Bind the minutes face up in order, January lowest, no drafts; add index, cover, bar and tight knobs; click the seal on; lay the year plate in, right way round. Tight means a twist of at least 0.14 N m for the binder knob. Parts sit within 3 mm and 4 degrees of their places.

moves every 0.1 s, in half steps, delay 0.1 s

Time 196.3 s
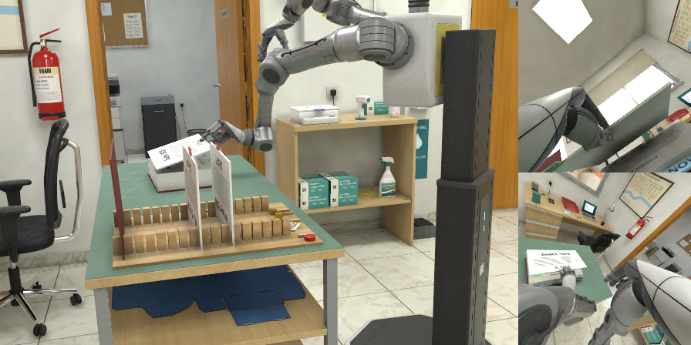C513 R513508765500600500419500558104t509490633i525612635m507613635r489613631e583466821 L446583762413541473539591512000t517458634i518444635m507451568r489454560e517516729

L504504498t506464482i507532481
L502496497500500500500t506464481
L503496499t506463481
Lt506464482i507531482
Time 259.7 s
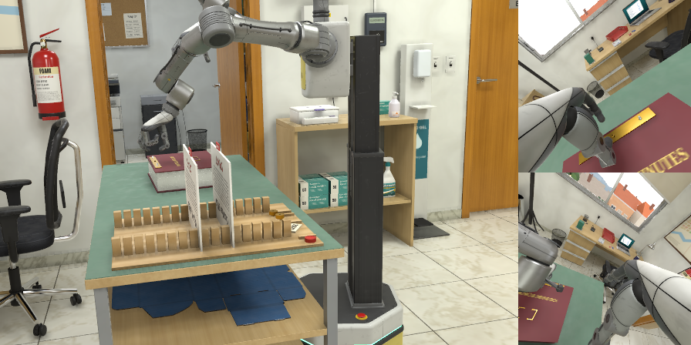C513 R434508797500600500400500504104t509490633i525612635m507613635r489613631e463466883 L402587749500600500595500530018t516473623i518426623m507453580r489457571e469481703

Lt499503503i500495505m499500505
Lt497513509i501483511m499498522
Lt495526512i504471512m498476545
Lt494530507i504470505m500443547
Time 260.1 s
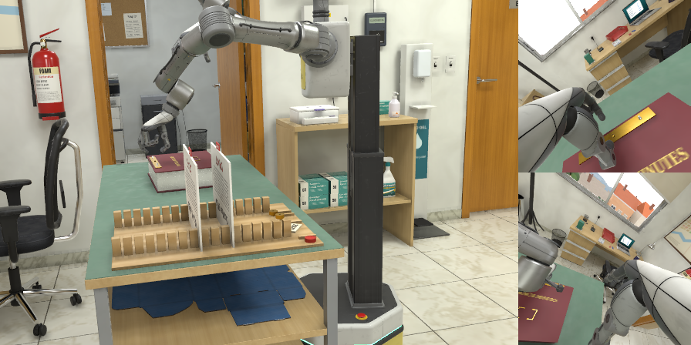C513 R435508797500600500400500504104t509490633i525612635m507613635r489613631e463466883 L402587749500600500595500530031t514481629i518413632m506453595r489457571e469481703

Lt496524501i506484501m501440531
Li505493499m502462510
Li504497500m501483501
Lm500494499
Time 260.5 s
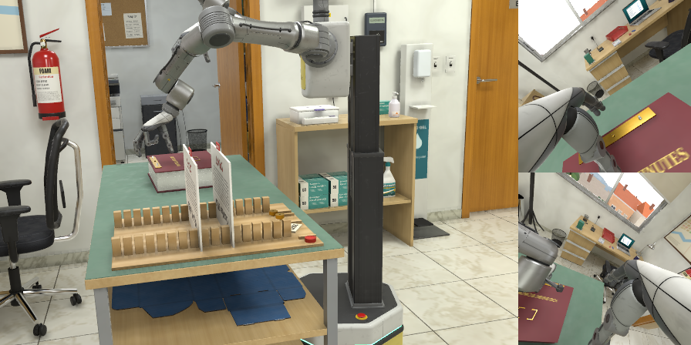C513 R434508797500600500400500504104t509490633i525612635m507613635r489613631e463466883 L402587749500600500595500530102t509509633i525390635m507393636r489457571e469481703

L504492501t500497500i500503500m500501499
L509466494500496500500t501494500i500507500m500507499
L520444482500490500500t501491500i500510500m500510500
L542458456500474500500t502490500i500510500m500511500
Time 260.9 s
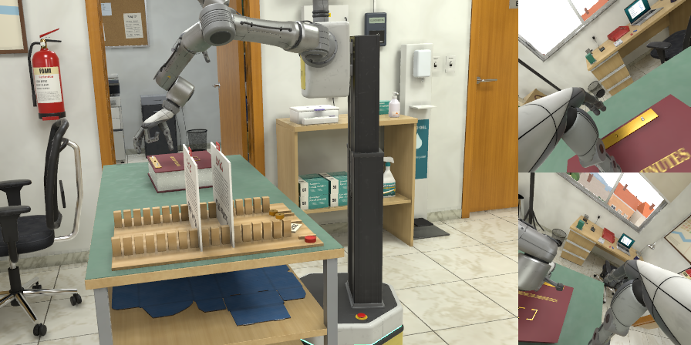C513 R434508797500600500400500504104t509490633i525612635m507613635r489613631e463466883 L403582748500600500595500532095t510505634i525394635m507394635r489457571e470479702

L566488428500460500500t502490500i500510500m500511500
L574504415500452500500t502490500i500510500m500511500
L576508414498450499500t502489500i500511500m500511500
L574510415498452499500t502489500i500511500m500511500
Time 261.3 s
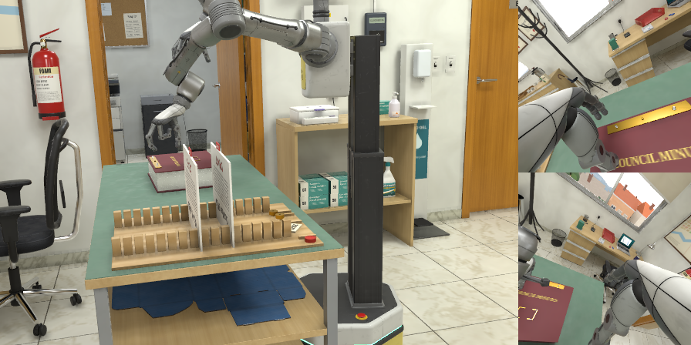C513 R435508797500600500400500504104t509490633i525612635m507613635r489613631e463466883 L416579733499600501581501559069t512492634i526407635m507408635r489457571e477475693

L574508415498452499500t502489500i500511500m500511500e530502467
L576506414498452499500t502490500i500511500m500511500
L577506415499452497500t501491500i500505500m500505500
L577508415499452497500t500498500i500505500m500505500
